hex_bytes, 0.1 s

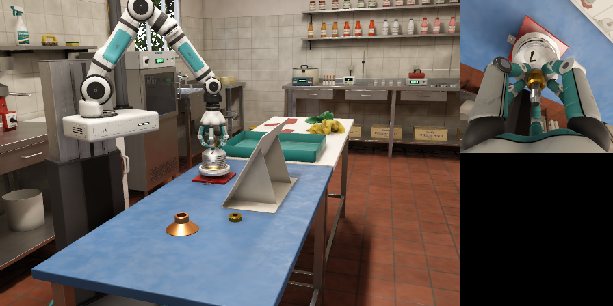R -77 394 1756, 0 100 0, -67 -1 -74, 41, tips 0 -29 145, 27 -9 145, 17 23 145, -17 22 145, -27 -9 146. Base. Camera 543, 0 24 97, 100 2 0

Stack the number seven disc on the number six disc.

800800800800800800B7B8007EE7FB8167F28018108098028008008007EA7F2801800800800
